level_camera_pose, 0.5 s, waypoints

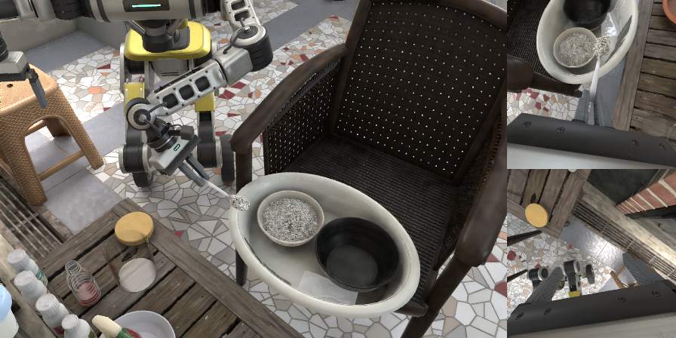R -559 562 776, 0 100 0, -100 0 -8, 110. L -126 693 655, 56 82 -14, -56 25 -79, 10. Camera 1311, 0 71 70, 100 0 0
R360640444500600500400500492110 L469673414556582486444525421010

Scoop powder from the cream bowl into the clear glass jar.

L456675415547582466419525447000
